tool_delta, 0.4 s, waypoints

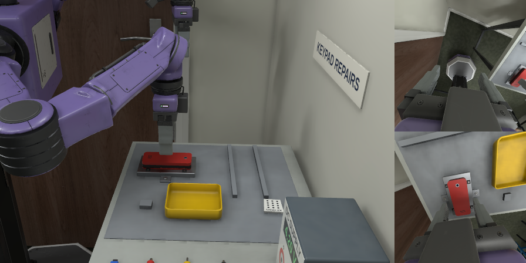R -60 411 775, 0 100 0, -1 0 -100, 60. L -40 286 1123, 0 100 0, 14 0 -99, 94. Camera 481, 1 44 90, 100 -2 0

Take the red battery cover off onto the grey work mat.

R500500533500500501500 L500500500
